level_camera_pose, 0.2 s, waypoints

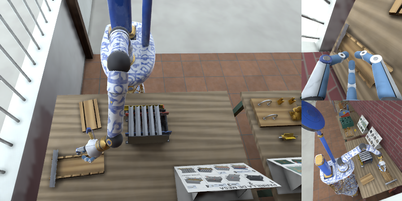R -288 998 234, -70 70 -9, 70 71 7, 18, tips 0 -17 147, 15 8 147, -15 9 146. Base. Camera 1114, 5 87 48, 100 -6 0
R428750309430570491570571507018t500500500i500500500m500500500 B500500500

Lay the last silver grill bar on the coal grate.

R416754303430570490570571508018
